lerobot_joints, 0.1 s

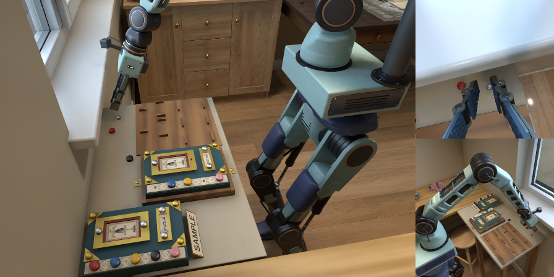R joints 26 47 9 103 21 6 -41, 621 -162 68, 45 0 -90, -2 -100 0, 25. Torso joints 407. Base. Camera 509 729 632, -16 -75 -65, -98 21 0
{"j1.pos": 26.2, "j2.pos": 46.7, "j3.pos": 9.3, "j4.pos": 102.8, "j5.pos": 20.9, "j6.pos": 6.5, "j7.pos": -40.5, "grip.pos": 18, "t1.pos": 406.6, "forward.pos": 0.0, "left.pos": 0.0, "turn_left.pos": 0.0}

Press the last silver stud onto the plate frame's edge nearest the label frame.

{"j1.pos": 27.7, "j2.pos": 49.6, "j3.pos": 11.1, "j4.pos": 102.3, "j5.pos": 20.5, "j6.pos": 3.2, "j7.pos": -41.2, "grip.pos": 18, "t1.pos": 406.6, "forward.pos": 0.0, "left.pos": 0.0, "turn_left.pos": 0.0}
